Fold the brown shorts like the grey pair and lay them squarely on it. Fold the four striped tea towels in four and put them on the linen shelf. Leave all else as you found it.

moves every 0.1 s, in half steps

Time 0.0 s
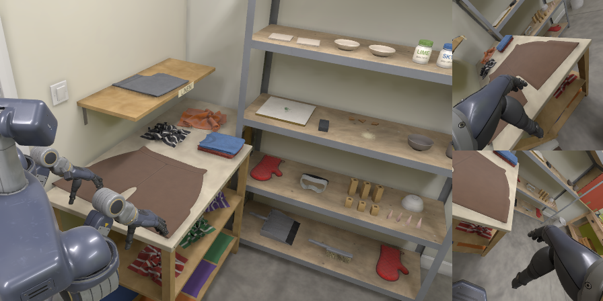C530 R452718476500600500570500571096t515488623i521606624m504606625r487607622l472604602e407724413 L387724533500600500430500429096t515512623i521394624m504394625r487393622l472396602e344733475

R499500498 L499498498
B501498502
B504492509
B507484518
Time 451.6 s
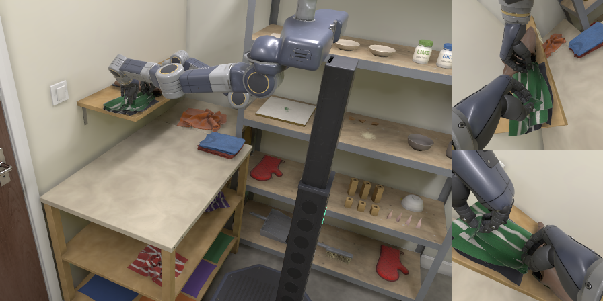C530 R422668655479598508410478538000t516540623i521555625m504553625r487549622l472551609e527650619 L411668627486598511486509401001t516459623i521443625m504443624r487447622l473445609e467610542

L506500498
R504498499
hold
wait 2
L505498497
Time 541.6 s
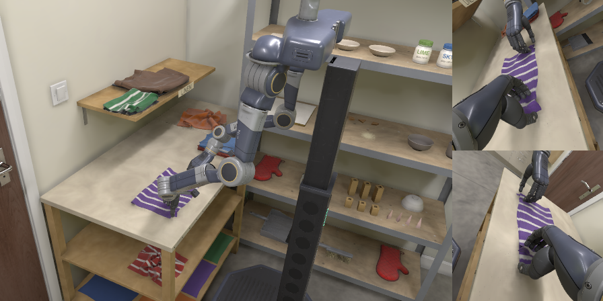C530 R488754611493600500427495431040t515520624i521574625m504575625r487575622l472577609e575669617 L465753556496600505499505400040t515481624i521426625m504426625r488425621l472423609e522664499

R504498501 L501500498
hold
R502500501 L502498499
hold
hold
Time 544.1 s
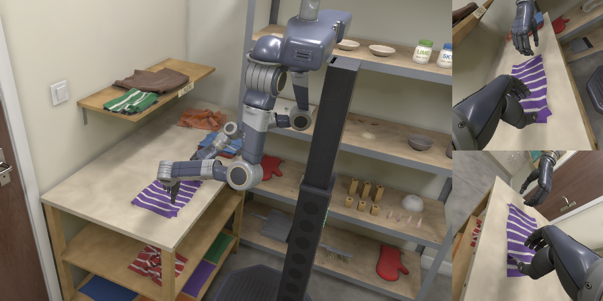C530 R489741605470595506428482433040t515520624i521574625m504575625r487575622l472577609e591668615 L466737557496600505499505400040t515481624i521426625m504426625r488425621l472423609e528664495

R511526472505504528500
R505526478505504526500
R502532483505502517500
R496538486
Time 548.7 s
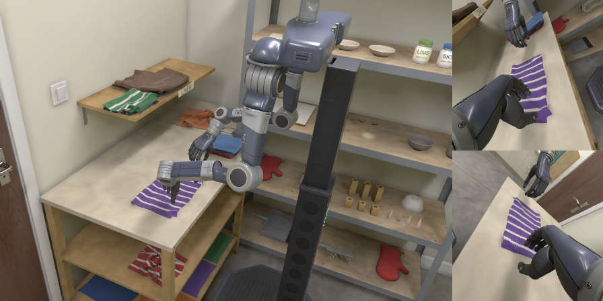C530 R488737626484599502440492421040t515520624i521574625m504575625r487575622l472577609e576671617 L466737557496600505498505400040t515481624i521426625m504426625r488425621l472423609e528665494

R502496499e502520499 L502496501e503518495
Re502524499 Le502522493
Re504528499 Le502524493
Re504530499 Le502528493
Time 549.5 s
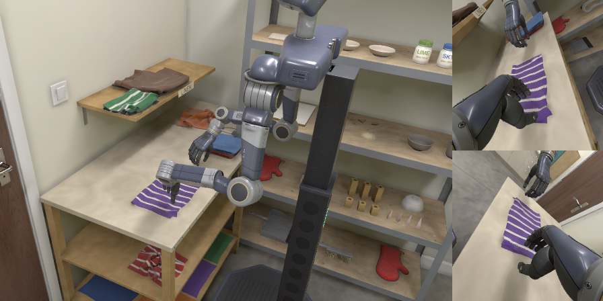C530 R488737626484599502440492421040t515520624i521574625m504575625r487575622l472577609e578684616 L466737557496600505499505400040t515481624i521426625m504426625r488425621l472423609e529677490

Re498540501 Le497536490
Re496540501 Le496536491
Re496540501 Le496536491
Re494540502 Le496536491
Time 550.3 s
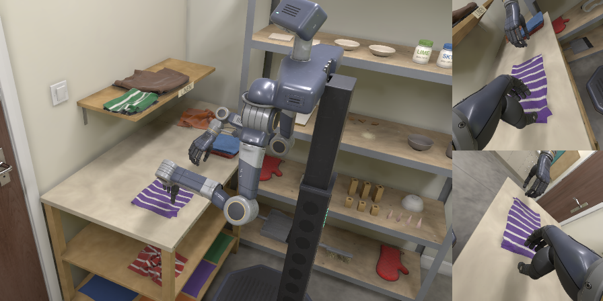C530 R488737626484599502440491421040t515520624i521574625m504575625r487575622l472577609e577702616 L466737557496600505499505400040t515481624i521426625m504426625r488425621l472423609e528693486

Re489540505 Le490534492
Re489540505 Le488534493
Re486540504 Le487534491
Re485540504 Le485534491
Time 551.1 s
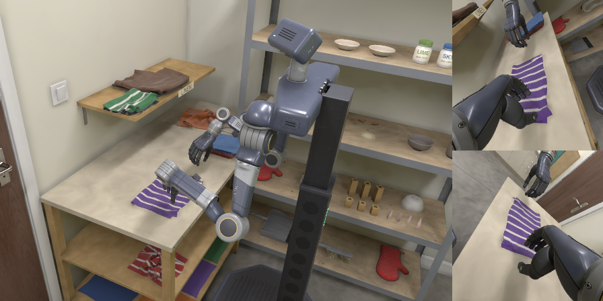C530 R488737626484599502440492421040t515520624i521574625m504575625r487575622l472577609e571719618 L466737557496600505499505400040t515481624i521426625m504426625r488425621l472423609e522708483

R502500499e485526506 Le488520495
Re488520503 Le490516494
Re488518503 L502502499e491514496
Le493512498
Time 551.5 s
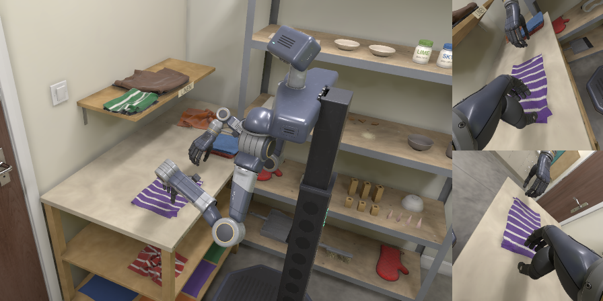C530 R488737626484599502440491421040t515520624i521574625m504575625r487575622l472577609e569724619 L466737557496600505499505400040t515481624i521426625m504426625r488425621l472423609e519712482

hold
Re494506502 Le495504497
hold
hold
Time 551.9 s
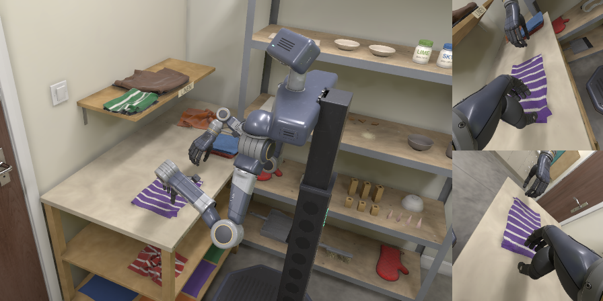C530 R488737626484599502440492421040t515520624i521574625m504575625r487575622l472577609e568726619 L466737557496600505499505400040t515481624i521426625m504426625r488425621l472423609e518713481

hold
L502500501
hold
Lt500502500i500498500m500498500r500499500l500498500
R496500501502498499500 L504498507500496500500r500498500
R488500503501496498500 L509498518500488500500t500502500m500498500
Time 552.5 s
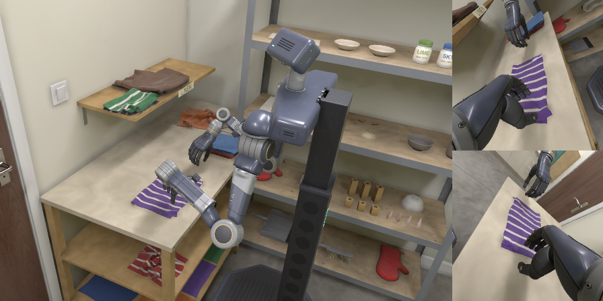C530 R487737626484599502440492420040t515520624i521574625m504575625r487575622l472577609e567726619 L466737557496600505500505400043t515482624i521424625m504424625r488424621l472422609e518713481

R479500506499492498500 L517496533500478500500
R471500508499488498500 L520494544500470500500
R469500508501488498500 L521494550500468500500
R469502508501488498500 L521496550499468498500
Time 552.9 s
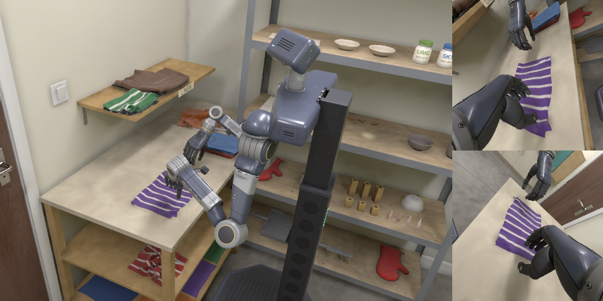C530 R481737628486599501446494416040t515520624i521574625m504575625r487575622l472577609e559724622 L469736566496600504520505402044t515483624i521424625m504423625r488423621l472421609e522717487

R469502506499488496500 L521498550501466498500
R468502504499488496500 L521498550502466499500
R470502504501490498500 L519498549500468500500
R472502503501490498500 L518498547499468498500
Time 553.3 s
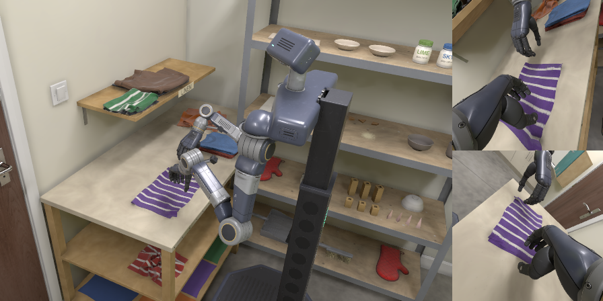C530 R474738629489599500454495411040t515520624i521574625m504575625r487575622l472577609e550721625 L473736577496600503544505410044t515483624i521424625m504423625r488423621l472421609e526722497

R471502501499490498500 L518500547499466498500
R473504501499490498500 L518500545500466500500
R473506501501492498500 L516502543500466500500
R475506498501492498500 L514506544500466500500
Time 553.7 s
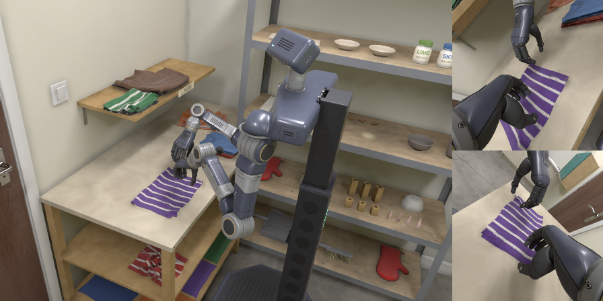C530 R468739629492600500460496408040t515520624i521574625m504575625r487575622l472577609e543717627 L477736587497600502566504425044t515483624i521424625m504423625r488423621l472421609e528725507

R476506494499492498500 L514510546500468500500
R474508494499492498500 L512510544500468500500
R474510496499492498500 L512510546499466498500
R474510496499492498500 L511510549499466498500
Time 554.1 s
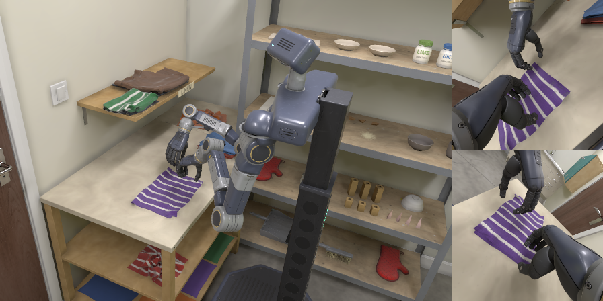C530 R462742628494600499466497406040t515520624i521574625m504575625r487575622l472577609e538713629 L479739597497600501583503444044t515483624i521424625m504423625r488423621l472421609e517723513

R474512494499492498500 L511512549502468499500
R472512495499492498500 L512516546502468499500
R471514493501492498500 L512522546500466500500
R469518494501492496500 L508530547499466498500
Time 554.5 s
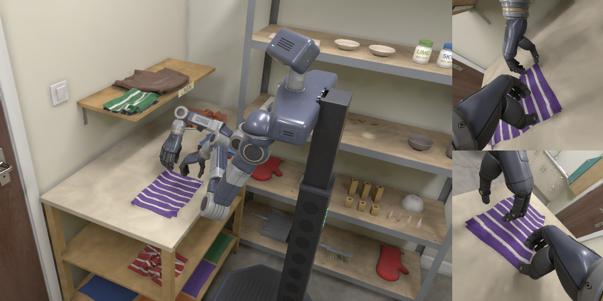C530 R455745627496600499472498404040t515520624i521574625m504575625r487575622l472577609e531708631 L481742608497600500594503467044t515483624i521424625m504423625r488423621l472421609e506720525

R472518495501494496500 L507532542499472498500
R478514495501494498500 L506528530499480498500
R488506495501496498500 L504516515502488499500
L503504505
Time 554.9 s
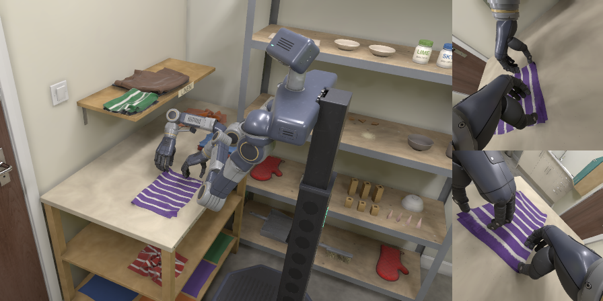C530 R450748627500600499476499403040t515520624i521574625m504575625r487575622l472577609e525702632 L482748615499600500599501483044t515483624i521424625m504423625r488423621l472421609e504717534

L502500499
R504500499
hold
hold
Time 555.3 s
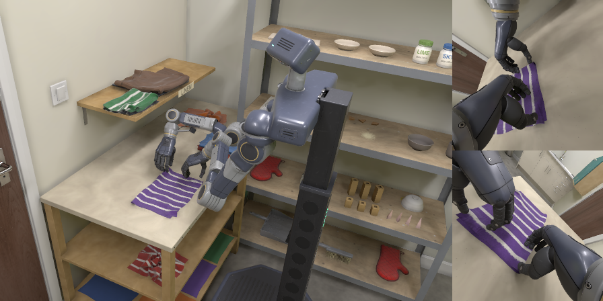C530 R450748627500600499476499403040t515520624i521574625m504575625r487575622l472577609e525702632 L482748615499600500599501483044t515483624i521424625m504423625r488423621l472421609e504717534

hold
L501500498
hold
hold
R501504498 L501502498
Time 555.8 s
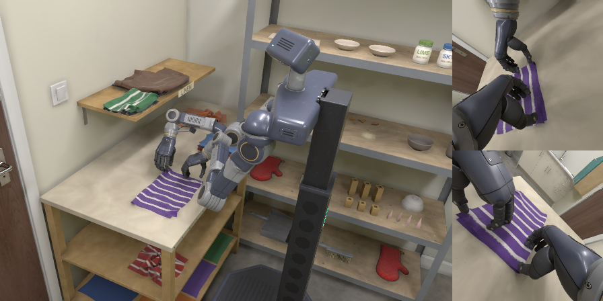C530 R450748627500600499476499403040t515520624i521574625m504575625r487575622l472577609e525702632 L482749615499600500599501483044t515483624i521424625m504423625r488423621l472421609e504718534

R501508498 L501508498
R503514495 L499514496
R503520495 L499518496
R503522497 L501520498
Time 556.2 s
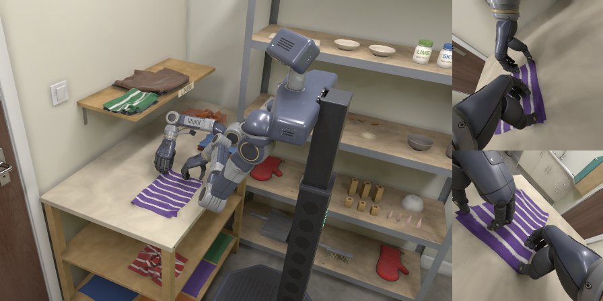C530 R450752626500600499476499403040t515520624i521574625m504575625r487575622l472577609e525702632 L481752615499600500599501483044t515483624i521424625m504423625r488423621l472421609e505718533

R502520499 L501520498
R502516499 L501516498e495498497
R502510499 L502510499e494498500
L500504500500500500500
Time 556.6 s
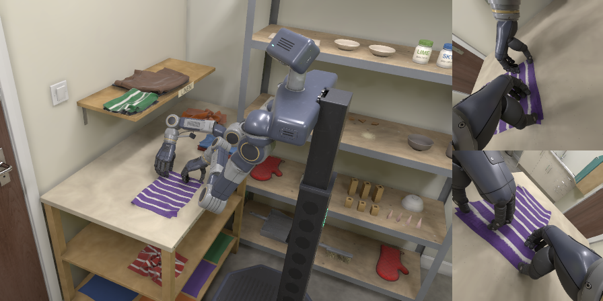C530 R450755626500600499476499403040t515520624i521574625m504575625r487575622l472577609e526702632 L481755614499600500599501483045t515483624i521424625m504423625r488423621l472421609e505718532

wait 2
Rt500499501
hold
Rt500508500i500492500m500492500r500492500l501495500 Lt500491500i500508500m500508500r500508500l500509500
R501502498t500503500i500499500m500499500r500494500 L500502500t500488500i500511500m500512500r500512500l500512500
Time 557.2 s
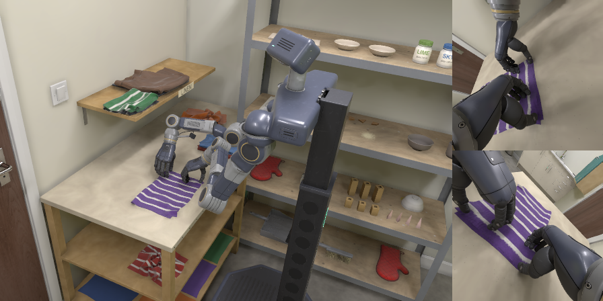C530 R450755626500600499476499403038t515520625i521573625m504573625r487574622l472576609e525702632 L481755614499600500599501483043t515483624i521425625m504425625r488424621l472423609e505719532

R501502496t500509498i500496499m500498499r500494500l500494500 L498502499i500511500
R500502494t501515497i500494499m500497499r500496500l500495500 L496502499t501494499i500501499m500501499r500505500l501503500
R500502494t501516497 L494502500t502489498i500504499m500501499r500504500l500503500
R500500494 L494502500t502485496i500506498m500502499l500503500
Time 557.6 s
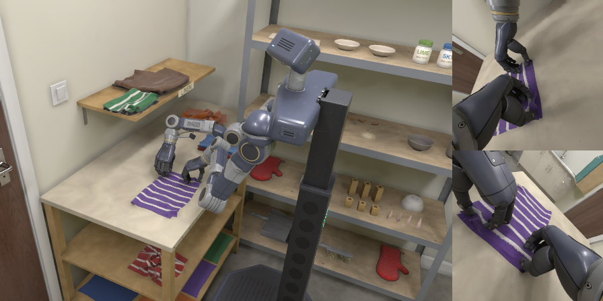C530 R450756626500600499476499403019t516533622i521566624m504569624r487567622l472569609e525702632 L481755615499600500599501483026t515474624i521433624m504433625r488435622l473432609e505718532

R500500494t500507498i500496499m500497499r500497500l500497500 L494502500r500503500
R500498494t500504499i500496499m500496500r500497500l500496500 L496500499
Rt500503499r500497500 L498500499t500496499i500503500m500502500r500502500l500502500
R501498498i500498500r500498500 L498498499t500498500
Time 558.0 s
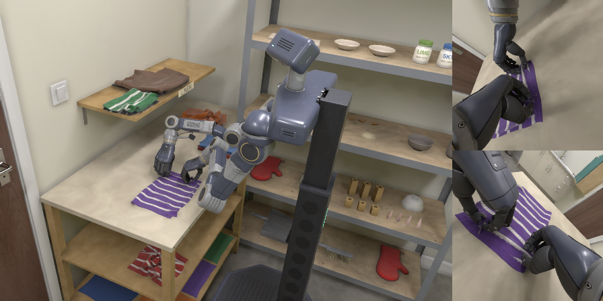C530 R450756624500600499476499403008t516540621i521561623m504564624r487563622l472565609e525702631 L479756615499600500599501483007t516460621i521439623m504437624r488438622l472435609e505718532

R501498498t500503500i500498500m500498500r500498500l500498500 L498498499t500498500m500502500r500502500l500502500
Ri500498500m500498500r500498500l500498500 Li500502500m500502500r500502500l500502500
Rt500501500r500498500l500498500 Lt500501501i500501500r500502500l500502500
Rt500499501m500498500r500497500l500497500 L502500499t499503502i500499501r500502500l500502500
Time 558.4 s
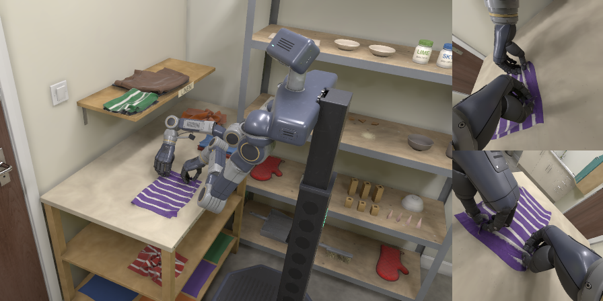C530 R450756624500600499476499403004t516542621i521559624m504562624r487561622l472563609e525702631 L479756615499600500599501483005t516460621i521441624m504439624r488440622l472438609e505718532

Rt499496502i500501501m500499500 Lt499505502m500500501r500502500l501502500
Rt499496502 Lr500502500
Rt499496501r500498500l500499500 Lr500502500l500502500
Rt500497501l500498500 Lt500503501
Rt500497501 Li500498501
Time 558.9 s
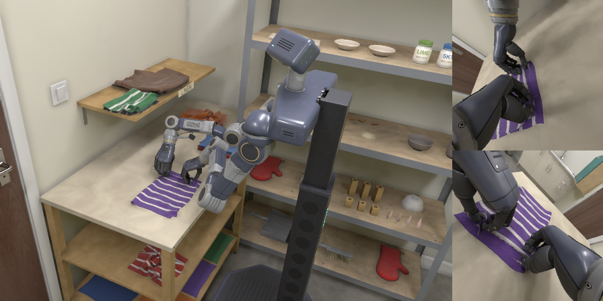C530 R450756624500600499476499403009t515537623i521560624m504562624r487558622l472559609e525702631 L479755615499600500599501483009t515464623i521441624m504439625r488443622l472441609e505718532

R502500499498500501500t500502500i500498500m500498500 Lt500498500i500501500m500501500
R502500499496500501500t501507498i500496499 L502500499501500502500t501493498i500503499m500502499
R502500499496500501500m500498500r500499500 L502502499501500504500t501492498m500503499r500501500l500501500
R504500499496500501500t501506498i500497499m500498500r500498500l500499500 L502502499502500506500i500503499
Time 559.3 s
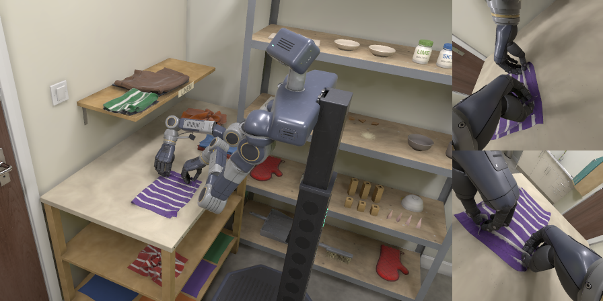C530 R450756624499600497476497403002t516541622i521557624m504560624r487557622l472559609e525702631 L479756615497600501598503483003t516460622i521442624m504441624r488444622l472442609e505718532

hold
Rt500503499
Rm500498500 L502500499r500501500
Lt500496499i499503500m500502500l501501500
Ri500497500
Rt500504499r500499500l500499500
Lt501495499i500504499m500502500r500501500l500501500
Ri500497499m500498499 Ll500501500
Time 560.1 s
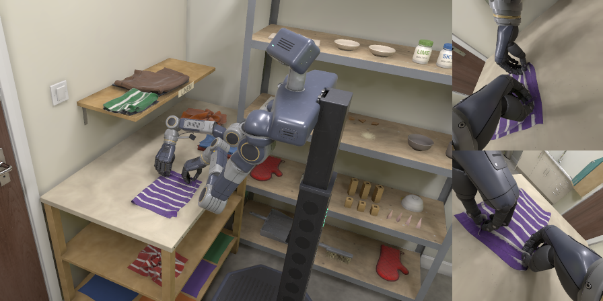C530 R450756624499600496476496403001t516542622i521557625m504558625r487555622l472557609e525702631 L479755615496600501598505483002t515459623i521442625m504442625r488445622l473444609e505718532

Rt500505499i500496499r500498500l500499500 Lm500502499r500502500
Lt501494498i500505499m500503499l500502500
hold
Rm500498500l500499500
R502498499t500504499i500496499m500499500l501500500 L502500499t500496498i500504498m500501499r499499500l500499500
R502496499t500496500i500502499m500504500r500506500l500506501 L502496499t500504500i500497500m500495500r499492501l499492501
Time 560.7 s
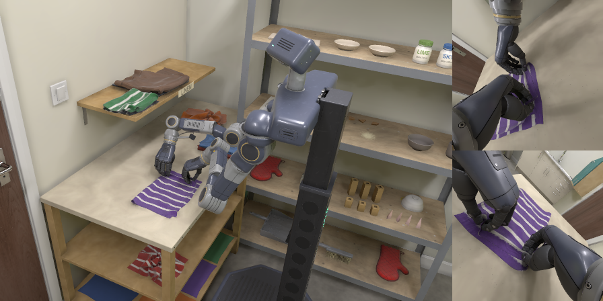C530 R450755624499600496476496403000t516542623i521557625m504557625r487554622l472556609e525702631 L479755615496600501598504483002t515460623i521443625m504443625r487446622l473445609e505718532

R502492499t499487501i500508500m500509500r500511500l500511500 L502494499t500514501i500489500m500488500r500486500l499489501
R502488499t499484502i500511501m500511501r501509499l500509500 L502490499t500518502i500486501m500486501r500483500l499484500
R502488499t499486502i500509501r500509499l500509499 L501488498l499488499
R502492499500502500500t500493501r500506500l500506500 L501492498499500498500r500493500l501492499
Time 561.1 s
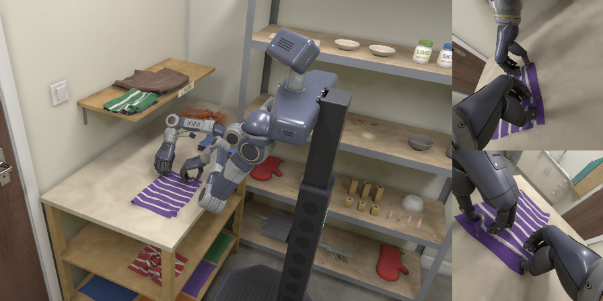C530 R450754624499600496476496403026t515527624i521567625m504568625r488565621l472567609e525702631 L479754615496600501598504483032t515476624i521429626m504429625r487429622l471429609e505718532

R504494499502504499500 L504494499i500498500l501496500
R506496500504504499500 L506496500499500498500l501498500
R507496502502504499500 L508496500499500498500
R507496504502504499500 L510496499499500498500
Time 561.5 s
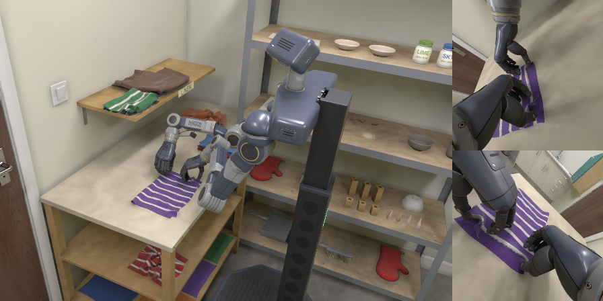C530 R451753625499600498473498404027t515526625i521568625m504568625r487569622l472570609e527704631 L480753615498600500599502483035t515478625i521428626m504428625r487428622l472426609e505718533

R507498504502504499500 L510498499499500498500
R505498503 L508498498499500498500
R505498503502502501500 L506500498
L504500499
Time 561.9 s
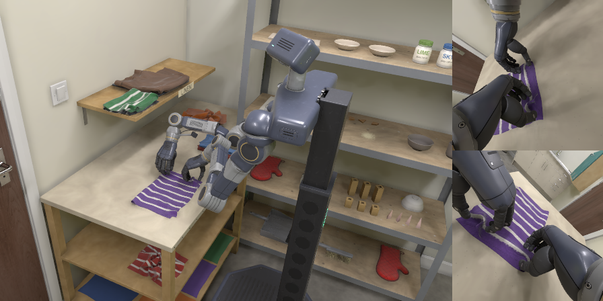C530 R451753626499600499471499404027t515526625i521568625m504568625r487569622l472570609e528705631 L481753615499600500599501483035t515478625i521428626m504428625r487428622l472426609e505718533

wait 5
R501498498
hold
hold
hold
R502500499 L506500498
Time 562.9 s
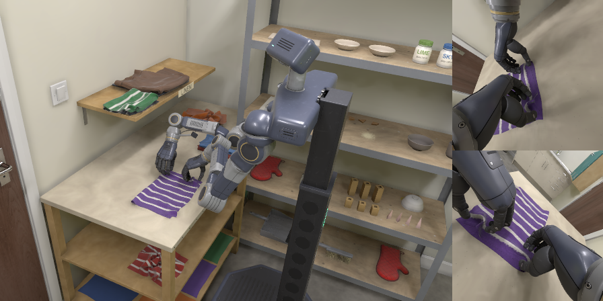C530 R451753626499600499471499404027t515526625i521568625m504568625r487569622l472570609e528705631 L482753615499600500599501483035t515478625i521428626m504428625r487428622l472426609e505718533

R504502501 L508502498
R505504503498500501500 L510504497
R503506503 L508506498501500502500
R502508501 L506508498
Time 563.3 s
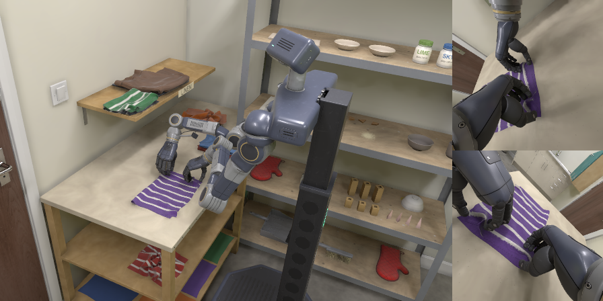C530 R452754627499600498471498404027t515526625i521568625m504568625r487569622l472570609e528706631 L483754615498600500599502483035t515478625i521428626m504428625r487428622l472426609e506719533

R502510499 L503510497
R504508499 L501508498
R502504499 L500506500
R502504499 L502504499
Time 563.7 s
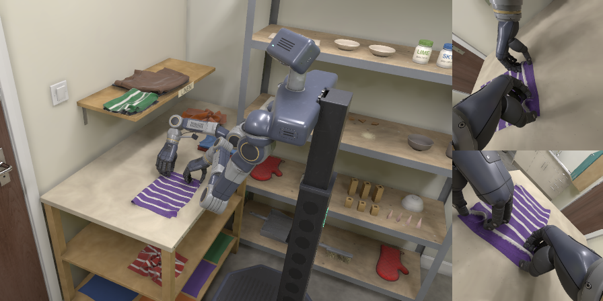C530 R452755627499600498471498404027t515526624i521568625m504568625r487569622l472570609e529706631 L483755615498600500599502483035t515478625i521429625m504428625r487428622l472426609e506719532

hold
hold
R501504498t500505500i500496500m500496500r500495500l500495500 L499504498t500495500i500504500m500504500r500505500l500504500
Ri500495500m500495500 L498504499i500505500m500505500l500505500
R500504494m500495500r500495500 L494504500t500494500i500505500m500505500r500505500l500505500
